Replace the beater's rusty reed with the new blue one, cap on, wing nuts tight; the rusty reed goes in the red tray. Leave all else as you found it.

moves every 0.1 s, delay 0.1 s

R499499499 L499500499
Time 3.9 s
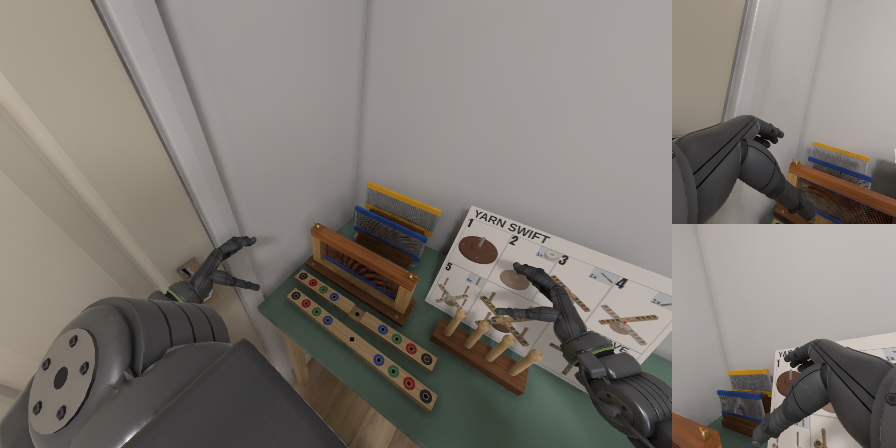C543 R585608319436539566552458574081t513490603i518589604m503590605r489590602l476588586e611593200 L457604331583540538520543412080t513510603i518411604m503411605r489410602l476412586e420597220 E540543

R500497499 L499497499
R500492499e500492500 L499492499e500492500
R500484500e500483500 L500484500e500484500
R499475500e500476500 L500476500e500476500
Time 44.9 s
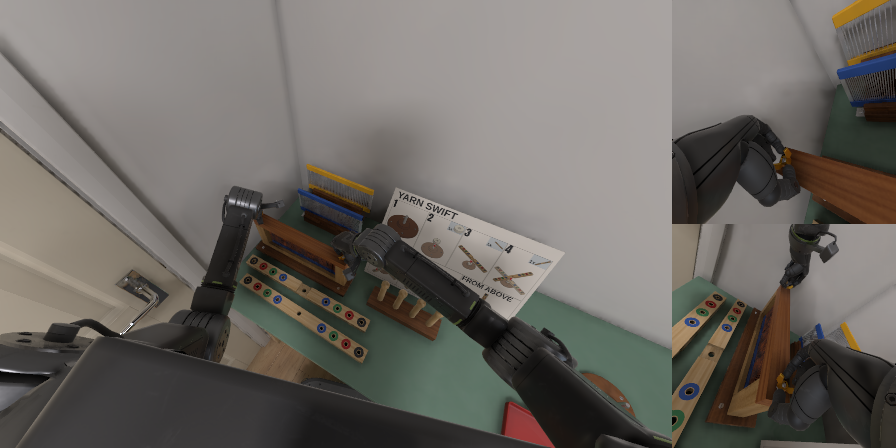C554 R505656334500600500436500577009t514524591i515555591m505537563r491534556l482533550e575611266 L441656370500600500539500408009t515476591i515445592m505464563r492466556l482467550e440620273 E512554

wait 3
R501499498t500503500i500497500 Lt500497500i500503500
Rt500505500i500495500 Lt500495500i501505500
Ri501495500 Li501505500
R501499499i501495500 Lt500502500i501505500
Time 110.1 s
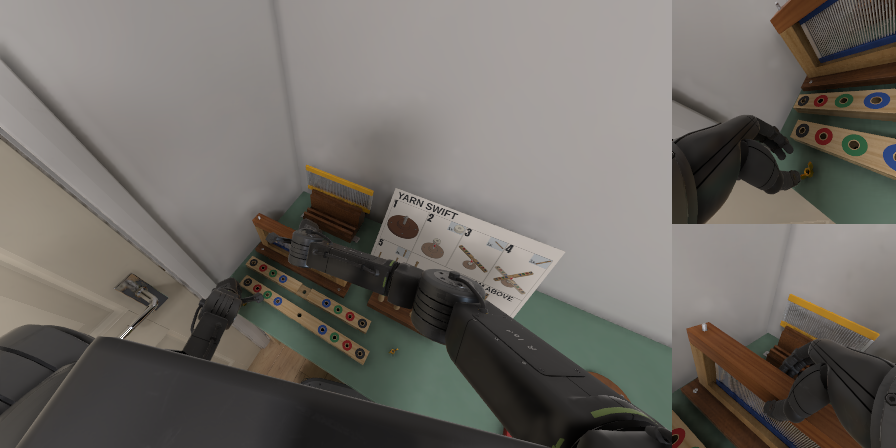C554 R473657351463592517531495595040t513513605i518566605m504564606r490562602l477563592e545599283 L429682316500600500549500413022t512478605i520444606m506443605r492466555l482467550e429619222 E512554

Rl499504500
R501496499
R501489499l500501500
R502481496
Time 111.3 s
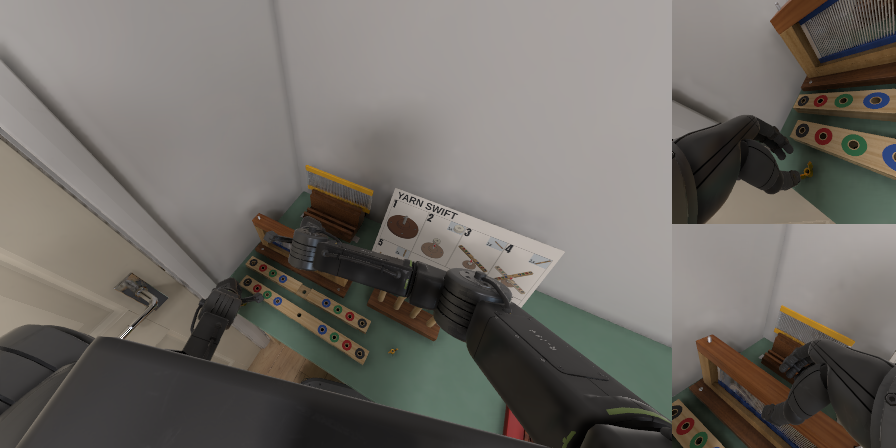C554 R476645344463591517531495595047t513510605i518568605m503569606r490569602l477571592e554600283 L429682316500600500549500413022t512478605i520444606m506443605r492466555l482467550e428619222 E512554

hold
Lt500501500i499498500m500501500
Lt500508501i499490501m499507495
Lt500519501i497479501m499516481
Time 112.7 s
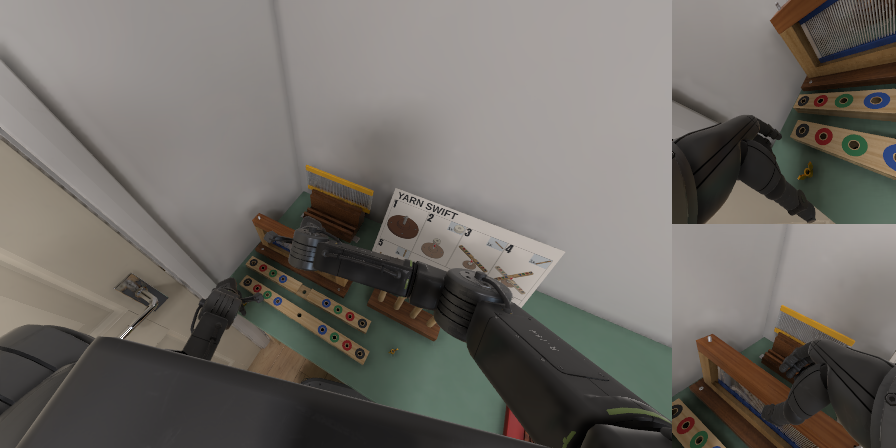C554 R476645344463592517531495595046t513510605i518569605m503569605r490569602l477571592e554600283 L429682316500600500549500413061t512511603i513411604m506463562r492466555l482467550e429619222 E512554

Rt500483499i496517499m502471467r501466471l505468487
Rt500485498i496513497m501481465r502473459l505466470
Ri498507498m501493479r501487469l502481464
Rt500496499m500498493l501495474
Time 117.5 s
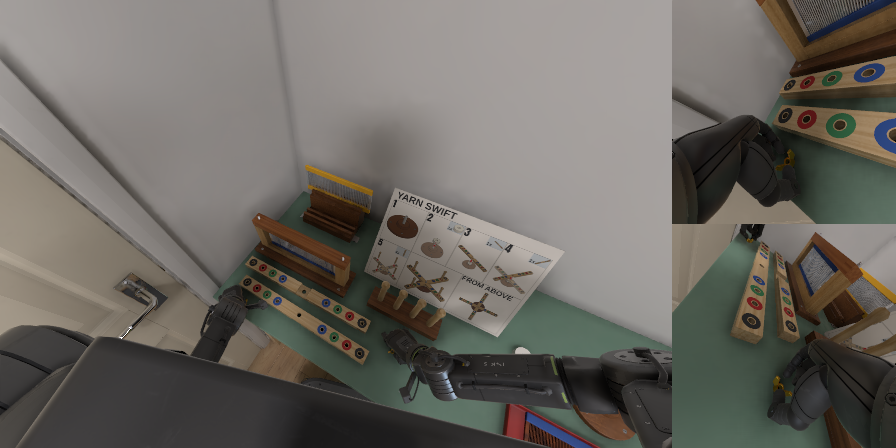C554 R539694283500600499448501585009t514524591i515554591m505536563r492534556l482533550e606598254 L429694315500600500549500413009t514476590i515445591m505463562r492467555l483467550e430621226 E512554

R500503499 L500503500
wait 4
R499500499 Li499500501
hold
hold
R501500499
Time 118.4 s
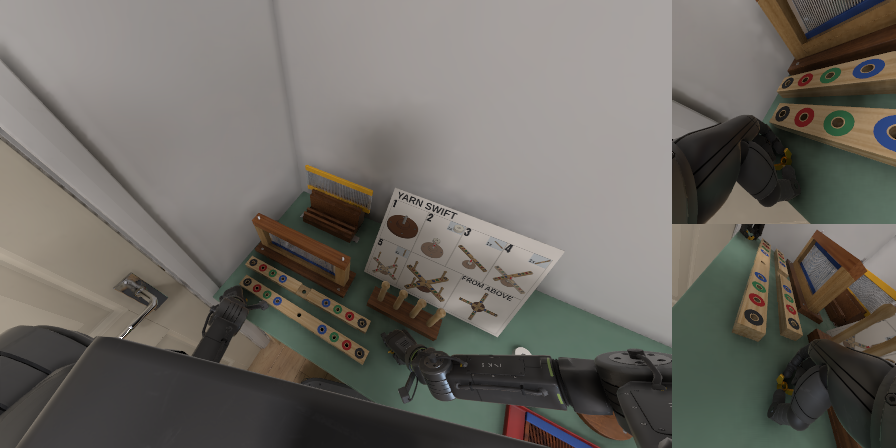C554 R539696283500600499448501585009t514524591i515554591m505536563r492534556l482533550e605599254 L429695316500600500549500413009t514476590i515445591m505463562r492467555l483467550e430621227 E512554

Rt500503500i500498501 Lt500497500i500502500
Rt500505500i500496501 Lt500495500i500505500
Ri500496501
Ri500495500 Li500505500
Ri501495500 Li500505500
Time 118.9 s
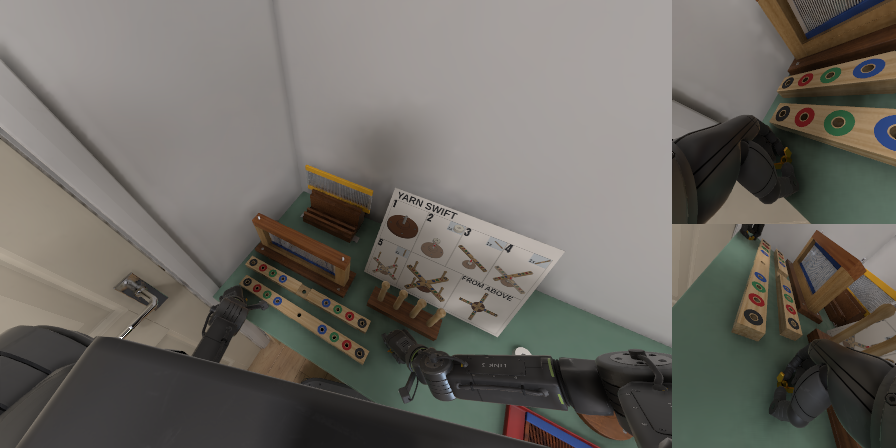C554 R540696283500600499448500585003t514528591i515551592m505536563r492534556l482533550e605599254 L429696316500600500549500413003t514472590i515449591m505464562r492467555l483467550e430621227 E512554

Rt500501500i500497500 Lt500499500i500502500
Rt500499499i500499499m500500499r500500499 Lt500501499i500501499
Rt501502498i501497498m500500498r500500498l500500498 L500501499t501498498i501503498m501500498r500499498l500500499
Rt501505497i501494497m500500497r500500497 Lt501495497i501505497m501500497r500500497l500500498
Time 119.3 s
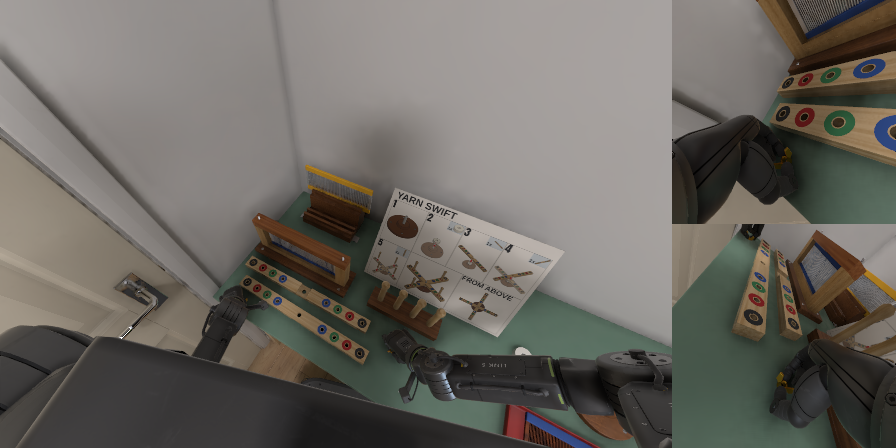C554 R540696283500600499448501585003t514527590i515549591m505536562r492534555l482533550e605599254 L429696316500600500549500413003t514472590i515451591m505464562r492467555l483467550e430621227 E512554

Rl501500498 Li501505498
Rt501507497i501493497m500500497r500500498l501500498 Lt501494498i501506498m500500497r500500498l501500498
Rr500500498 Lr500500498l501500498
Rt500507497m500500497r500500498l500500498 Lm500500497r500500498
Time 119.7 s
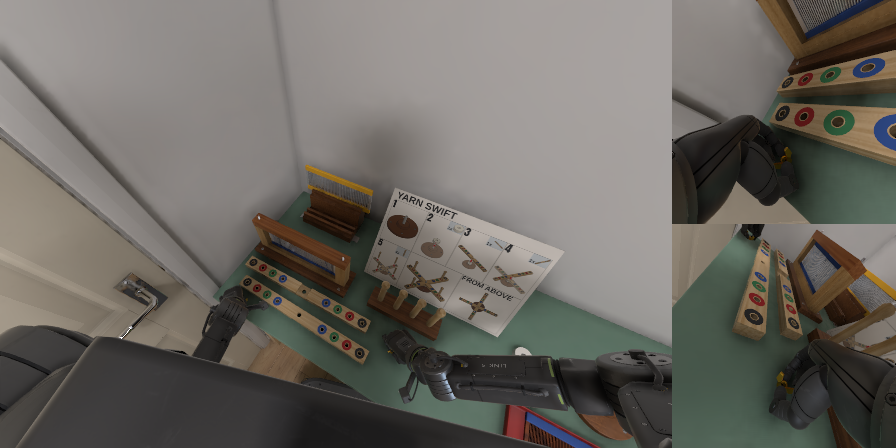C554 R540696283500600499448501585002t515528590i515549591m505536559r492534553l483533547e605599254 L429696316500600500549500413002t515472590i516451591m506463559r492467553l483467548e430621227 E512554

Rr500500498l500500498 Lr500500498l500500498
Rt500506498i501494498m500500497r500500498 L500499499t500495498m500500497r500500498l500500498
R500494499t500504498i501495498r500500498l500501498e502496504 L500494499t500496498i500504498r500500498
R500488499i500496498m500500498r500501498e505492504 L500488499t500497499i500504499m500499498r500499498l500499499
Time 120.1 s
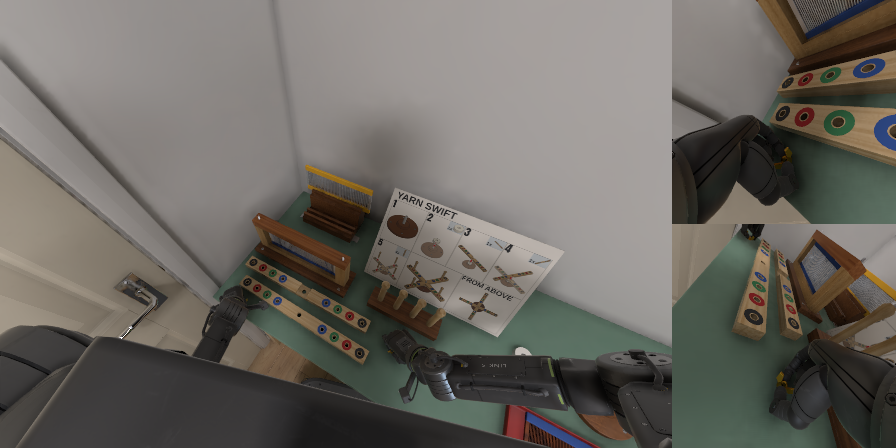C554 R540696283500600499448501585002t515527590i515548591m505537556r492534550l482533545e605599254 L429696316500600500549500413002t515472590i516451591m506463555r492467550l483467545e430621227 E512554

R500483500t500503498i500497498m500501499e507490504 L500484500i500503499m500499500r500499499
R500483499t500503499m500501500r499502500l500501500e507490502 L500483499t500498499m500500501r499498500l500499500
R500488499t500502499i500498499m500500502r499501501l500500501e504493502 L500488499i500502499m500500502
Rr500500502l500500502 Lm500500502r500500501l500500501
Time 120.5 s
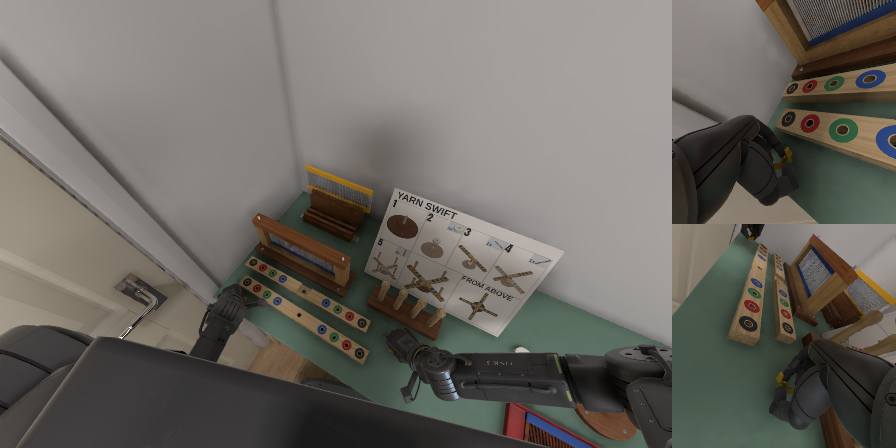C554 R540690283500600499448501585003t515527590i515548592m505537554r492535549l482534544e607596255 L429690316500600500549500413003t515473590i515452592m506463554r492465549l482466544e429620225 E512554

Rm500500502 Lt500499499m500500502r500500502l500500502
Rm500500502 Lm500500502
Rr500500501l500499501
R499499500m500500502 L500499500t500498500r500500501
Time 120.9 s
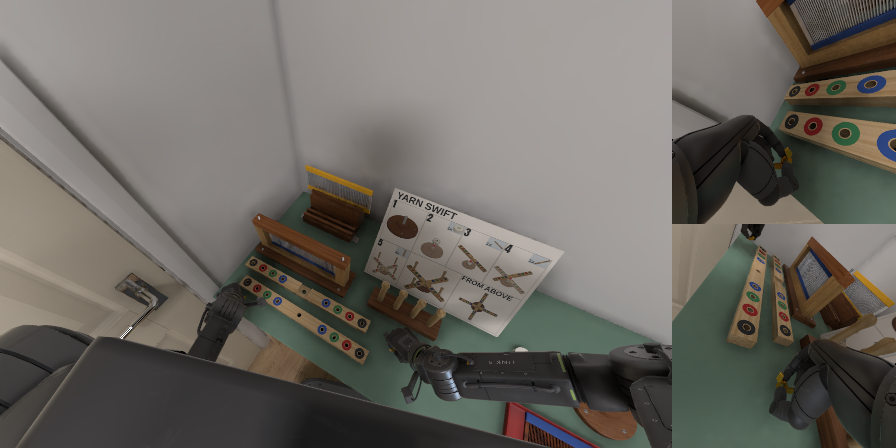C554 R540690283500600499448501585003t515527590i515548592m505537557r492535550l482534546e607596255 L429690316500600500549500413003t515473590i515452592m506463557r492465551l482466546e429620225 E512554

R497494504501501500500r500500501 L501494504502501501500m500500501
R494486508t500501500l501500501 L502487511504503502500
R488474516503503501500 L505476522507507503500l501501501
R483463523504503502500 L507467531509509504500m500500501
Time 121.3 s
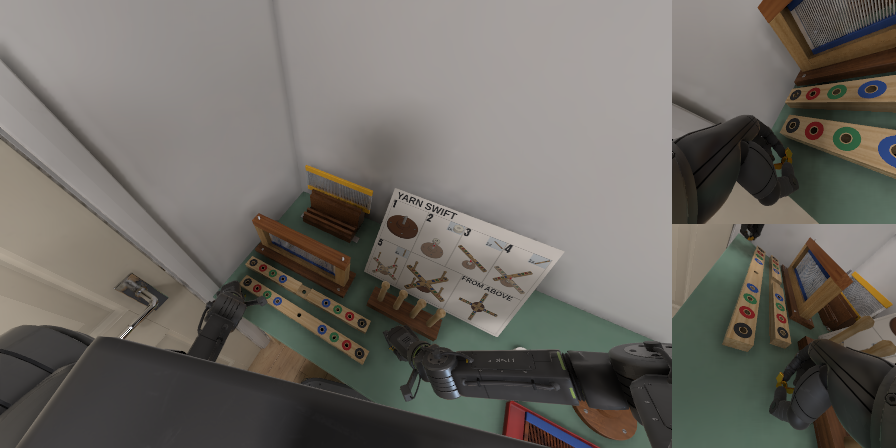C554 R539688285500600500449500586003t515527590i515548592m505537558r492535551l482533547e607595256 L429688317499600502548502412003t515473591i515452592m506463558r492465551l482466546e429620225 E512554

R479455529506504503500t500502499e501487516 L509459538510511504500
R478451531507505504500e499487518 L510456542509512504500
R477450532507505504500e497487520 L510454544507513503500
R477449532506505503500 L510454544504513501500
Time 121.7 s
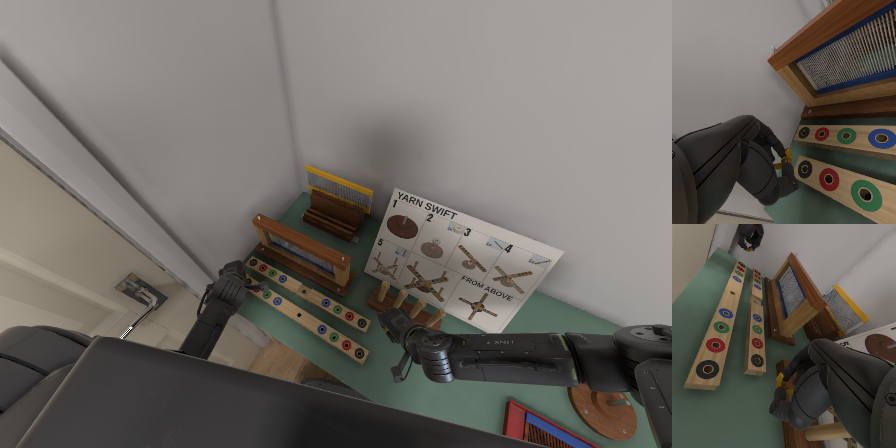C554 R531671296496600507454492588003t514527590i515548592m505537558r492535552l482533547e608590263 L433673332495599514534515407003t515473591i515452592m506463559r492465552l482467547e423620233 E512554

R476449532505504503500 L510453544502513500500
R476450533504505502500 L509453545500513499500
R475455535503505501500e484486530 L509455546497513499500
R473462538501505500500e478485535 L509460546494512499500
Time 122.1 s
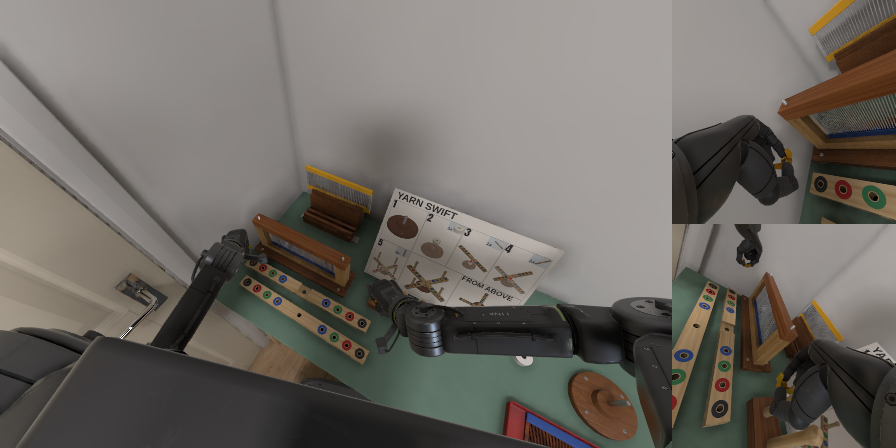C554 R523654308494599513460485590003t514527590i515548592m505537558r492535552l482533547e604585271 L436657348496599517519517403002t514473591i515452592m506463559r492465552l482467547e416618250 E512554

R470474543497504499500e468484540 L509473546490512499500
R467486548493504497500 L509487543488511499500
R468499547491504496500 L507500533490508499500
R471508541490504496500 L505508522493505499500
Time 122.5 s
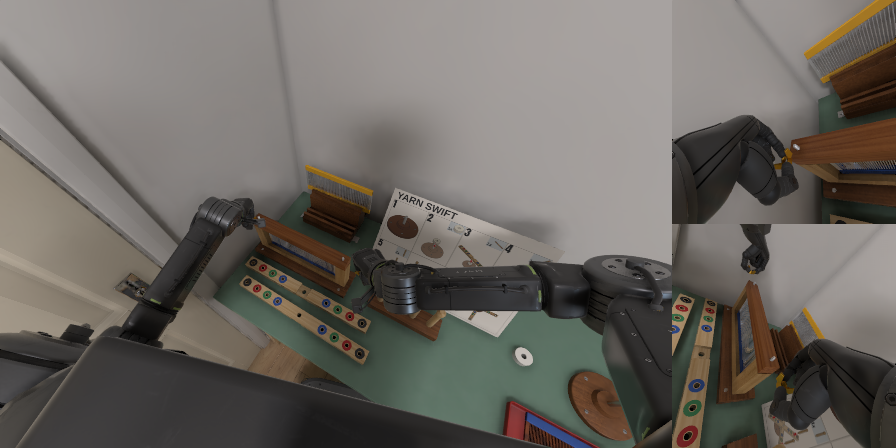C554 R512646323497600509464491593002t514527590i515548592m505537558r492535552l482533547e591580284 L439649364499600505505505400002t514472591i515452592m506463559r492465552l482467547e415613270 E512554

R480513528493503498500 L503510510
R488515515496502499500 L502507502
R496513506 L501503498
R500510501
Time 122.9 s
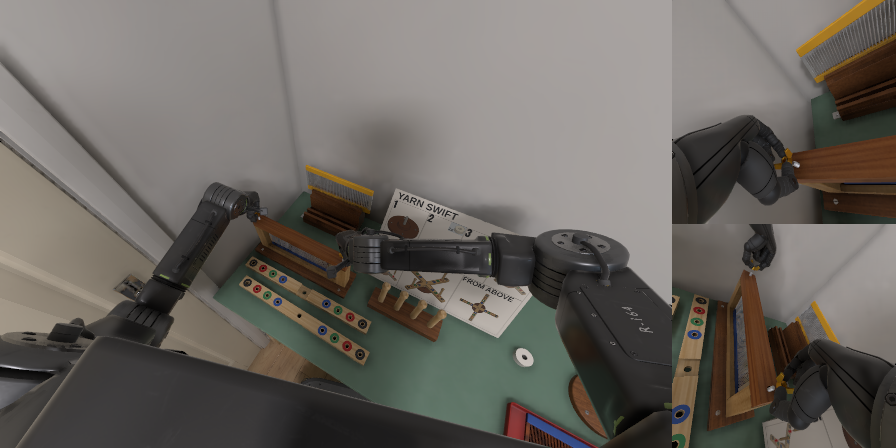C554 R506650332500600500467500594002t514527590i515548592m505537558r492535552l482533547e583581288 L440652368500600500502500400002t514472591i515452592m506463559r492465552l482467547e417613272 E512554

R501505500500500500500
hold
hold
hold
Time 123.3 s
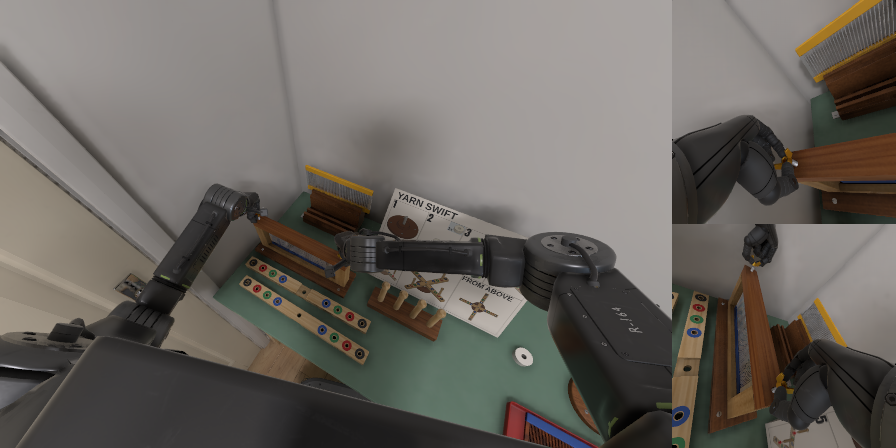C554 R505652333500600500467500594002t514527590i515548592m505537558r492535552l482533547e581582289 L440652368500600500502500400002t514472591i515452592m506463559r492465552l482467547e416613273 E512554

hold
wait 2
R502500498 L502499499
hold
hold
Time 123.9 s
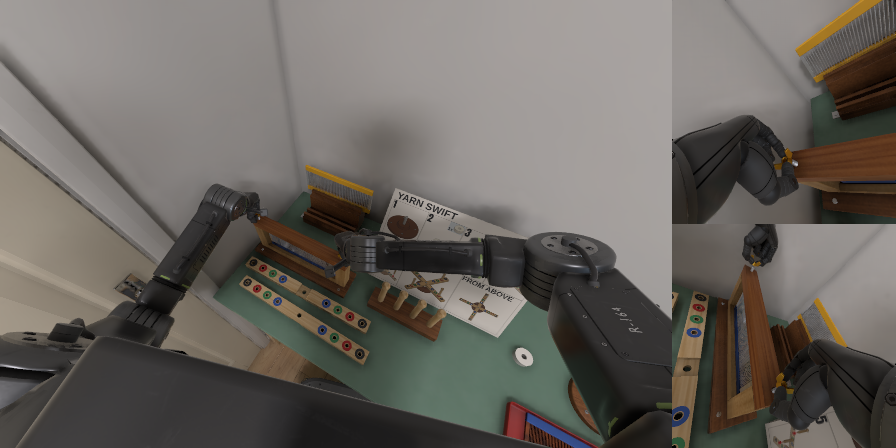C554 R505652333500600500467500594003t514527590i515548592m505537558r492535552l482533547e581582289 L440652368500600500502500400002t514472591i515452592m506463559r492465552l482467547e416613273 E512554

hold
Rt501503499i500497499 L501499498t501497499i501503499
R501501498t501504499m500500499l500500499 L501500498t501496498i501504498m500500499l500499499
R500502498i501496498r500500499 L501502498m500500498r500500499
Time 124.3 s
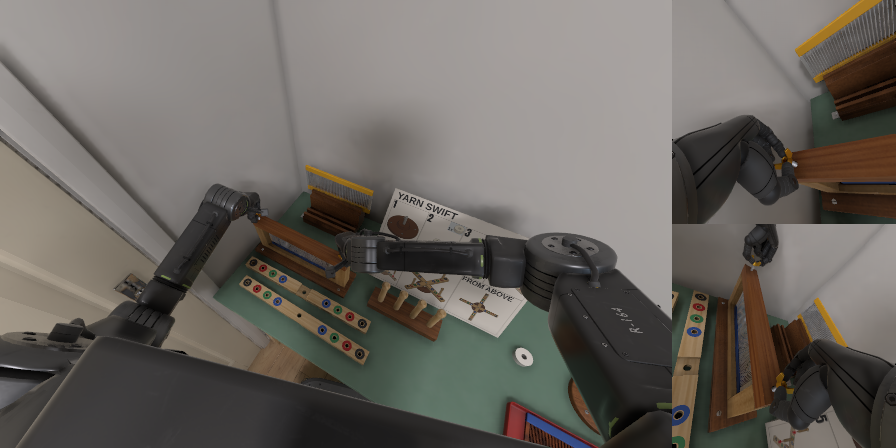C554 R505652333500600500467500594002t515527590i515548592m505537558r492535552l482533547e581582288 L441652368500600500502500400002t515472591i516452592m506463559r492465552l482467547e417613273 E512554

R500504498m500500498r500500498l500501499 L501504499r500500498l500499499
R500504499l500501499 L501505499t500496499l500500499
R501504499e498499501 L501505499m500500499l500500499
R501504499 L501504499
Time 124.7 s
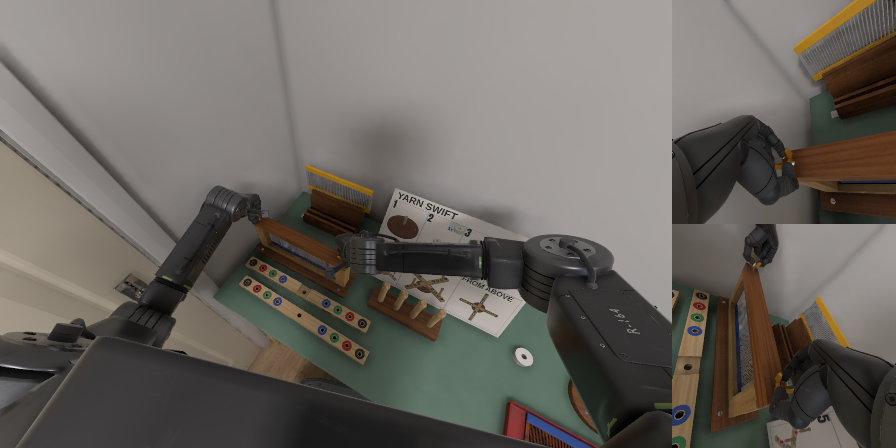C554 R505654333500600500467500594002t515527591i516548592m505537556r492535550l482534546e581583288 L441654368500600500502500400002t515472591i516452592m506463557r492465550l482466546e417613273 E512554

R501504498 L500503498
hold
hold
hold
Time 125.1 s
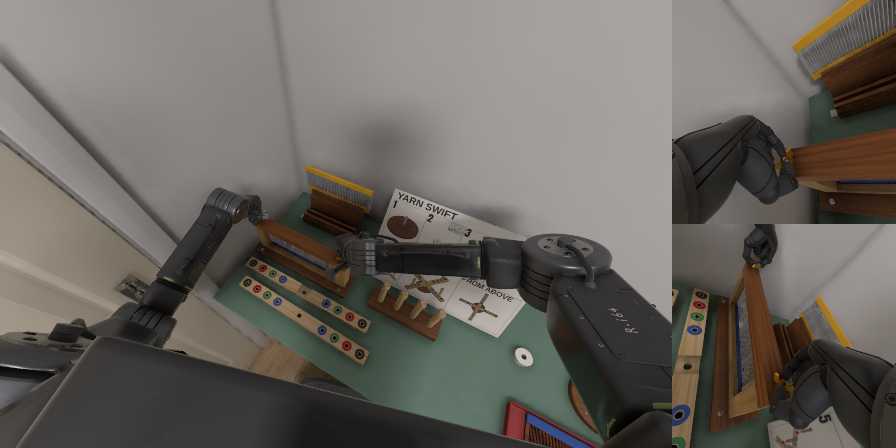C554 R505655333500600500467500594002t515527591i516548592m505537556r492535550l482534545e580583288 L441655368500600500502500400002t515472591i516452592m506463556r492465550l482466545e417613272 E512554

hold
R501500498499507503500t501505498i501495497 L501499499500507503500t501496498i501506497
R501500498499514507500t501508497i501492496m500500499l500500499 L501499499500515507500t501493496i501508495m500500499r500499499l500500499
R502500498498519510500t502510496i502490495m500501498r500501498 L501499499500520510500t501491495i502510494m500500498
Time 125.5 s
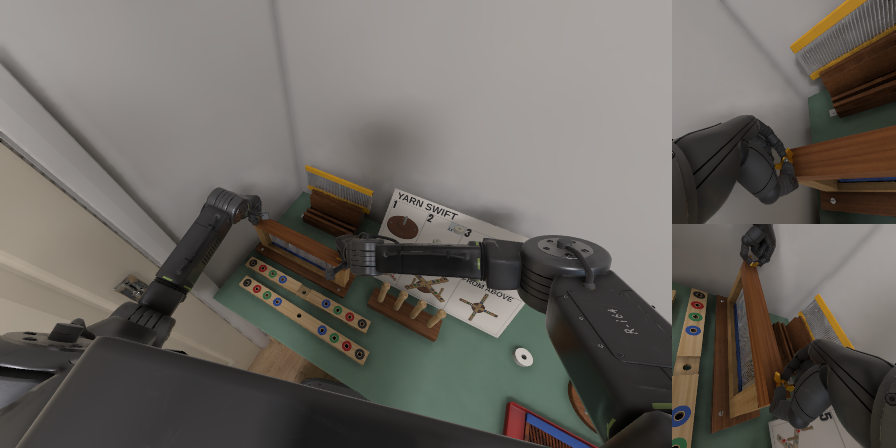C554 R505655333498600499471500596002t515528591i516549592m505537556r492535550l482534545e580584288 L440655368498600500498500400002t515472591i516452592m506463556r492465550l482466545e417613272 E512554

R502500498499521511500i502490494l500501498 L501499499501521510500r500499498l500499498
R501500498499521511500i501489494m500501498 L502499499502521510500t500490495m500499498
R501500498500521510500r499501499e499514492 L503499498503521510500
R501499498500521510500 L502499498504521510500r500500499
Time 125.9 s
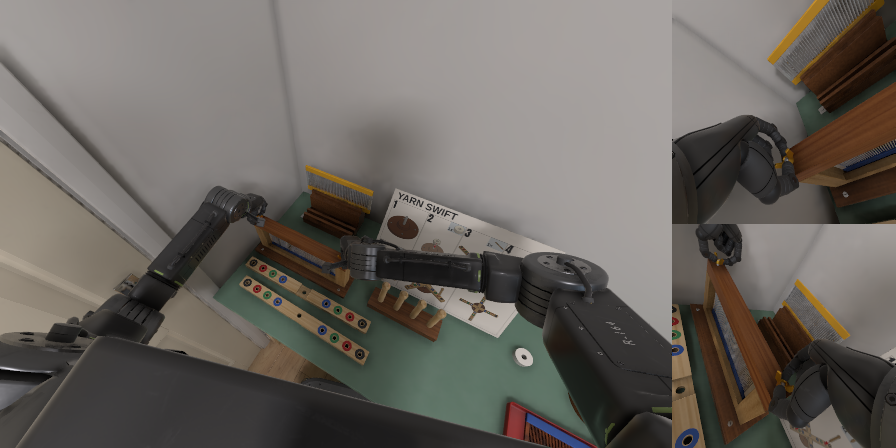C554 R506655332484599499499500600002t516528591i515548592m505538553r492536548l482535543e582590284 L440655368484599505470500405002t515472591i519452592m506462553r492464548l481465543e412609274 E512554

R501499498501521510500 L502499498504521509500
R502500498502521511500 L502499498505521509500
R502500498503521511500 L502499498505521509500
R502500498504521510500 L502499498506521508500
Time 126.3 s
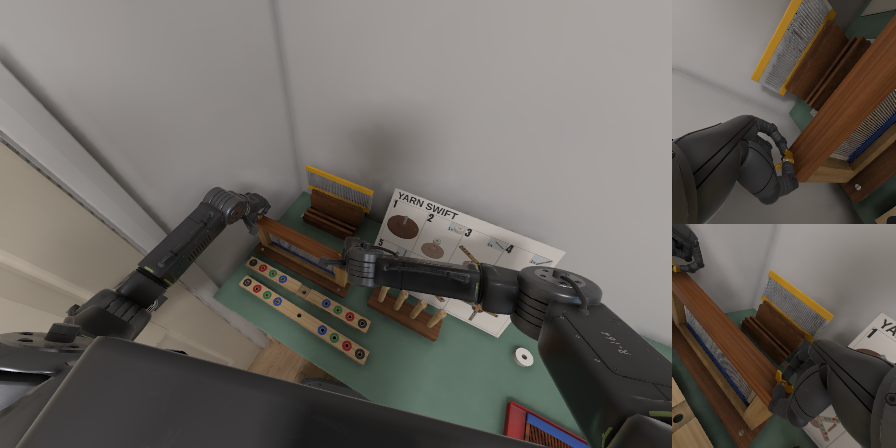C554 R505655333474596505521501598002t516528591i515548592m505538553r491536548l482535543e581594281 L441654368476596514449500414002t515472591i519452592m506462553r492464547l481465543e408607275 E512554

R501500498504520509500t500507496i502492495e494514490 L502500498506519507500t501493497i498508496
R501499498503514506500t500502499i501497499 L501500498504513505500t500497499i499503499
Rt500499500i500501500 L500499499502507503500t500501500i500499500
Ri499502500
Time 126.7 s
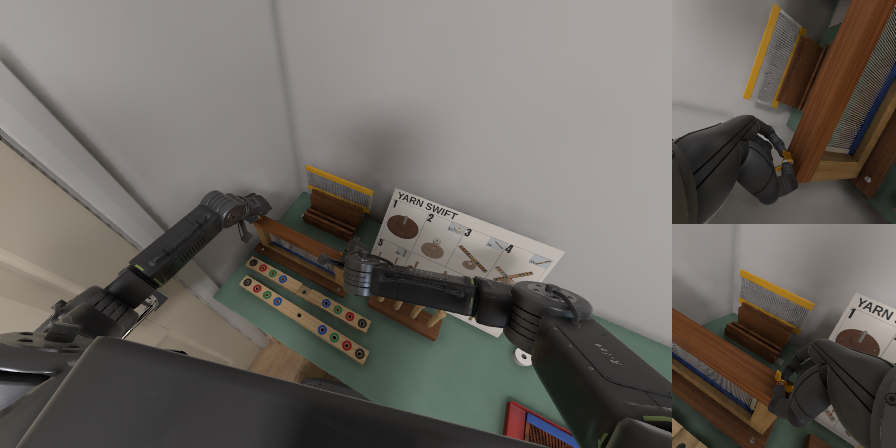C554 R506655333466593515541500591003t516528591i516549592m505538553r491536548l482535543e580599277 L441654369473593525432500426002t514472591i517452592m506462553r492464547l481465543e404603275 E512554

Rt500498500i499502500 Lt501502500i501497500
R500500499t500497500i499503500 Lt501503500i501497500
Rt499496500i499505500m500499503r500500501l500500501 L501499498t500504500i501495500m500500501r500500501l500500501
Ri500504499m500499506r501497503l501498503 Li499496500m500501504r500502502l500500502
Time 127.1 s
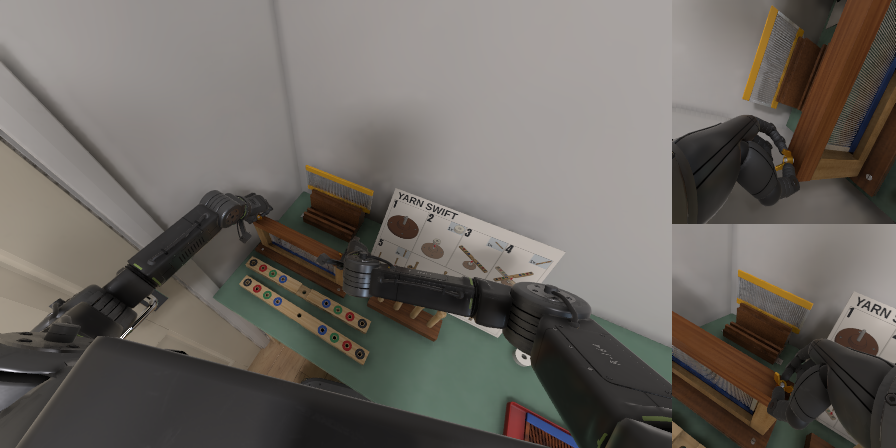C554 R505655333466593515542500591008t516525591i515553592m505538554r491536548l482535543e580600277 L441655369472593525432500427008t515475591i518448592m506462553r492464547l481465543e404603275 E512554

R501499499t499499499m500499506r500499503l500499503 Lt500501500i498497500m500501506r500502505l501502504
Rm500500505r500498503l500499504 L501499499m500501506r500500504l500501503
R501498499t499500500m500500503r500498503l500499503 Li498499500m500500505r500500502
R501495499t499500500m500500502r500499503 L501495499t499500500i498500500r500500502l500500501
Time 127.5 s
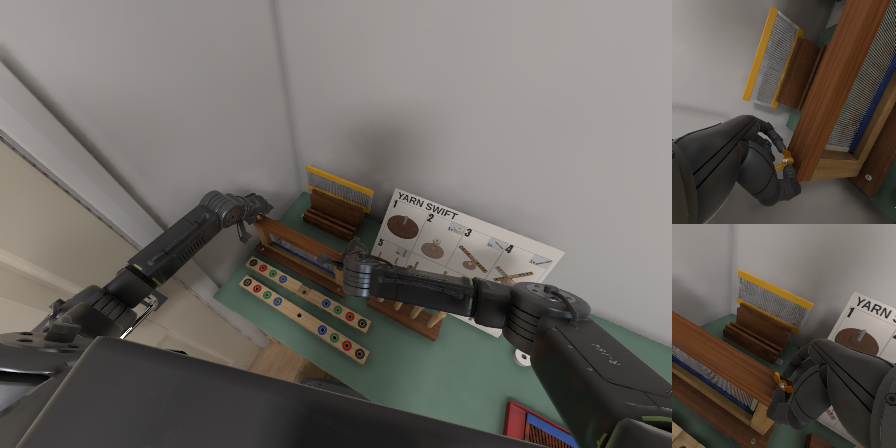C554 R505655333466593515541500591009t515524590i515555592m505537560r491534552l482534547e580599277 L441655369473593525432500427009t515476591i517445592m506463560r492466552l482466547e404603275 E512554

R501491499t499497500i499503500l501500502 L501491499t499503500i498497500r500501503l501501503
R501489498501498499500t499492500i499509500m500500501 L500488498500498499500t499508500i498492500
R501489497502495497500t497487501i498513500r500500501 L500488497501495497500t497513501i498487500
R501492496503489494500t498484505i498516505r500500501 L500491495501490494500t498516505i498484505r500500501
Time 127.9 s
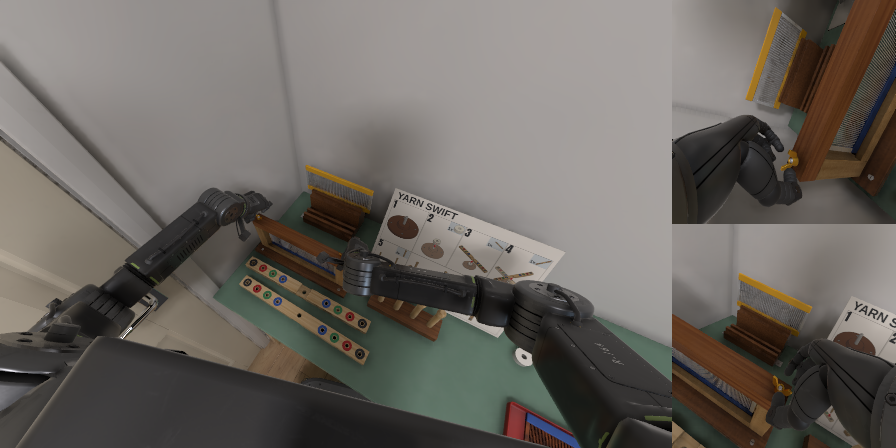C554 R505652333467593515540499592018t514518591i514561592m505537562r491533554l482533550e580599277 L441652369473593525433500426018t514482591i514439592m506463562r492467555l482467550e403603275 E512554

R501495495504484492500t499488506i499512507 L500495494501485491500t499512506i499487507
R501498493505481490500i500507505e508488506 L501498493501483489500t500507504i500493505
R501498493505481490500t500497503e508487507 L500499493502482488500t500503502
R502499493505481490500r500500501 L500499492502482488500
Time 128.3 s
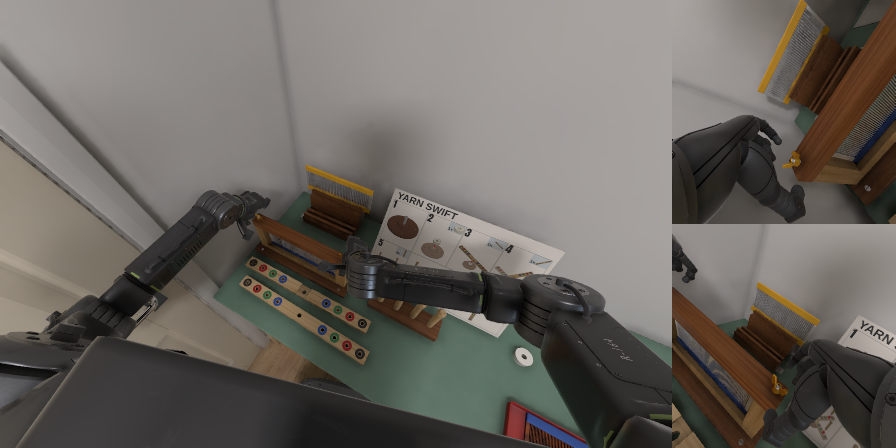C554 R506651331475596515519490598040t512504597i513576598m505537562r492533555l482533550e584595279 L441651366481596522450509414040t512496597i513424598m506463562r492466555l482467550e405606270 E512554

R502499493505481490500 L500499492502481488500
R501499493505480490500 L500499492501481489500
R501498493505480489500 L500499492501482489500
R501499493505481489500 L500499492501482489500
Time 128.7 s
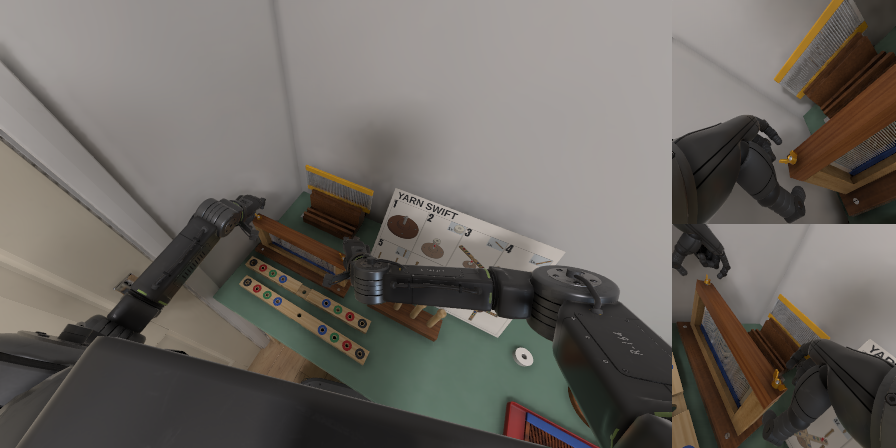C554 R506651329482597516497483599040t512503598i513576598m505537562r492533556l482533550e586592281 L441650364489597520469516406040t512497597i513424599m506463562r492466555l482467550e408610266 E512554

R501499493505481490500e505485507 L500499493502482489500
R501500493504482491500 L500499493502483490500
R502500494504485492500 L500500494501486491500
R501501496502490495500 L500501496501491494500
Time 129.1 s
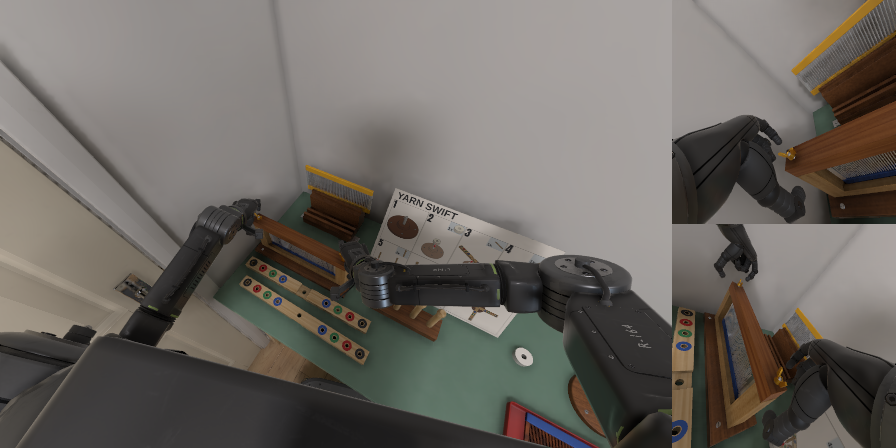C554 R507651327491598519473480594040t512503598i513576598m505537562r492533556l482533550e587588283 L441650362498598520492520402040t512497597i513424599m506463562r492466555l482467550e414615260 E512554

L500502497
hold
R500500499500500500500
hold
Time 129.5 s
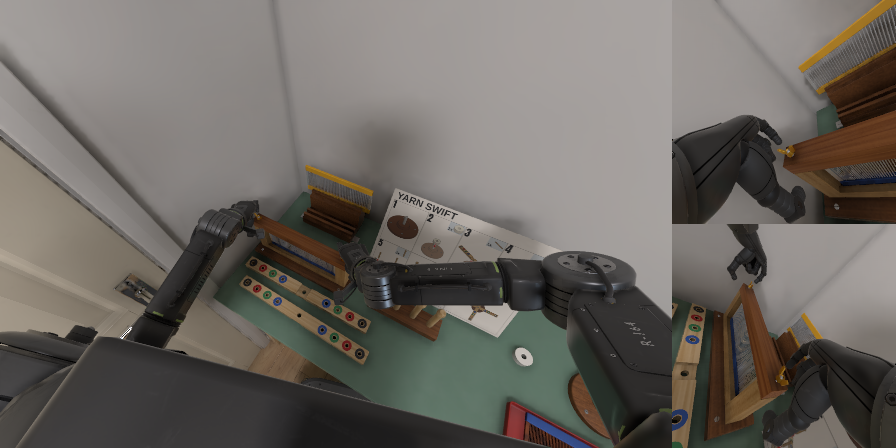C554 R507651327493598519466479592040t512503598i513576598m505537562r492533556l482533550e588586283 L441651362501598521499521402040t512497597i513424599m506463562r492466555l482467550e416617258 E512554

L501499499
hold
R502499498 L502499498
R505500496 L507499495
R509500495 L512500492
R512500493 L511505493500500501500
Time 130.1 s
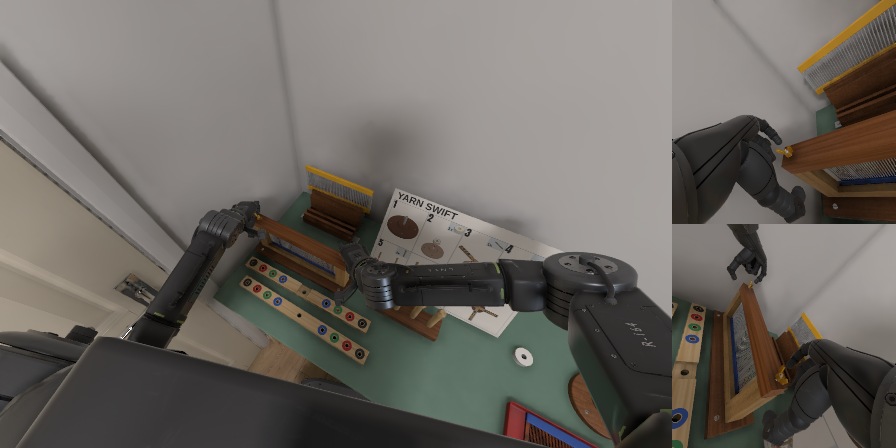C554 R508651326493598519466479592040t512503598i513576598m505537562r492533556l482533550e589586283 L442651361501598521499521402040t512497597i513424599m506463562r492466555l482467550e417617258 E512554

R513501493 L507511495
R509507495 L503511496
R505513497 L502506494
R502512496 L500501492
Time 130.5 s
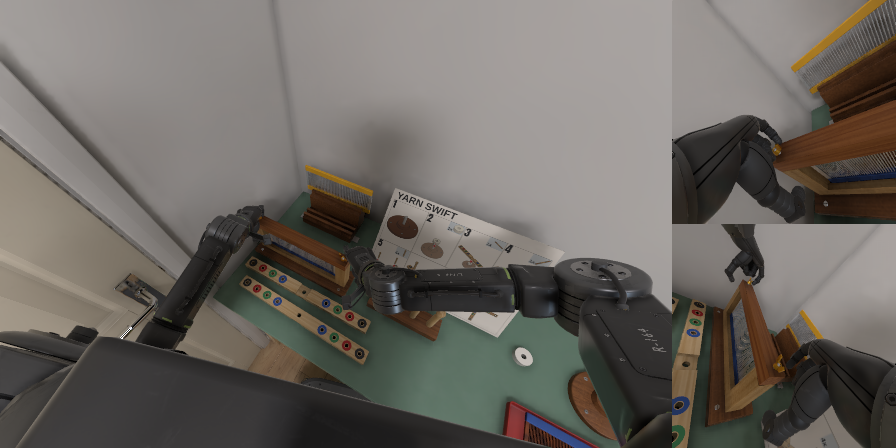C554 R511654325493598519466479592040t512503598i513576598m505537562r492533556l482533550e591587280 L444655359500598521498521402040t512497597i513424599m506463562r492466555l482467550e419619256 E512554

R500506494e499502500 L499499492
R499501492 L498499492
R498499492 L497499492
R497499493 L495499493i499504500
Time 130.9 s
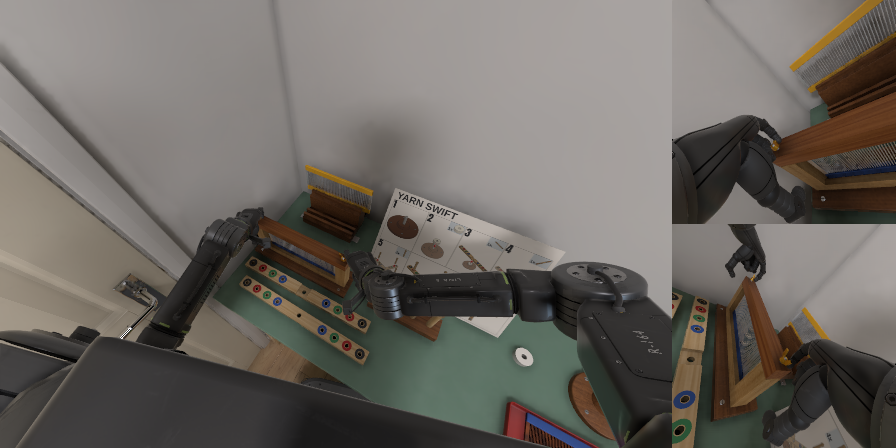C554 R511655323493598519466479592041t512503598i512578598m505537562r492533556l482533550e591588280 L444654357500598521498521402042t512497597i513421599m506463562r492466555l482467550e418619253 E512554

R495499493 L493499494
R494499493i501497500 L492499495i499505500
R493499494i501496500 L492499497
R492499496i502496500 L492499499i499505499
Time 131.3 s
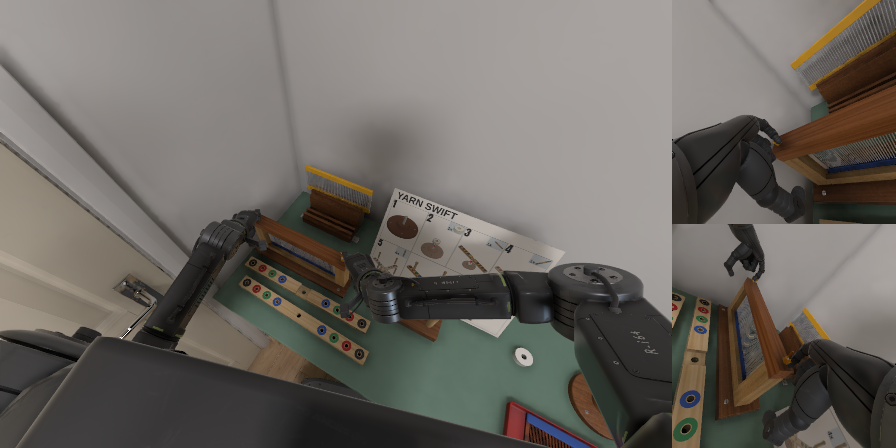C554 R510655321493598519467479592041t512503598i511578598m505537562r492533556l482533550e590588280 L441654355500598521498521402041t512497597i513424599m506463562r492466555l482467550e416618252 E512554

R492498497i502496500 L492498500
R494492498i503496500 L495492500
R498486499 L499487500i498500500
R500486504i503499501 L502486504
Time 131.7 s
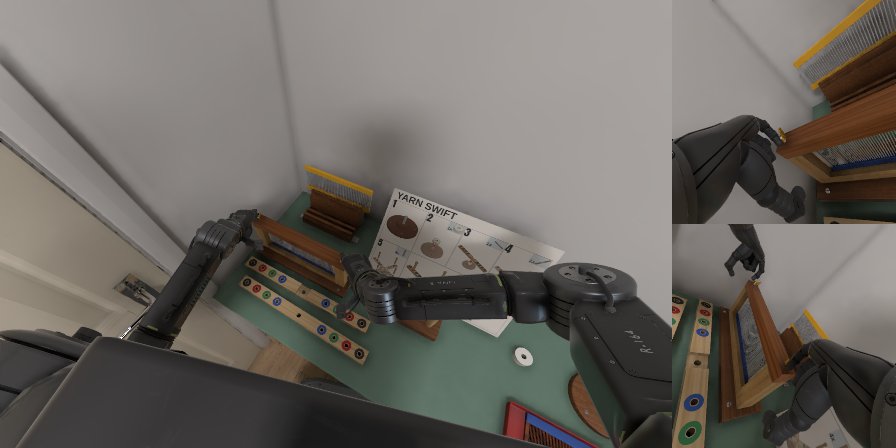C554 R508654321492598519467479592039t512503598i512573598m505537562r492533556l482533550e589589280 L440653356500598521498521402038t512497598i513429598m506463562r492466555l482467550e415617252 E512554

R500491510 L504490509i499497500
R498497514i499502500 L504496514i501497500
R496501514i498503500 L502501515
R496508509e491501505 L500508510
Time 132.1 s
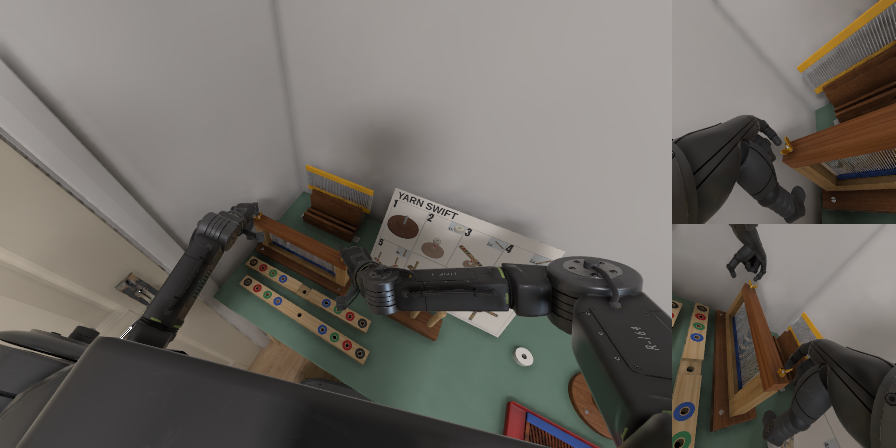C554 R508651325493598519466479592039t512503598i514574598m505537562r492533556l482533550e590587282 L441650360500598521498521402040t512497597i512425598m506463562r492466555l482467550e416617256 E512554

R498513504 L500513504
R502511500 L503511499
R506506500 L506506498
R509501499 L508501496i500500501
